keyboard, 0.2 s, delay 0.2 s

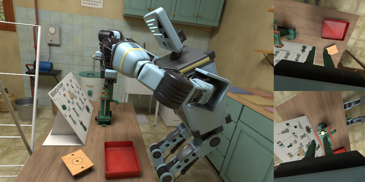R -172 232 978, 0 100 0, 100 0 -2, 25. L -90 261 681, 0 100 1, 10 1 -100, 26. Base. Camera 537, 4 32 95, 99 -11 0

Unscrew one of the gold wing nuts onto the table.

R> d1 f4 w5 e23
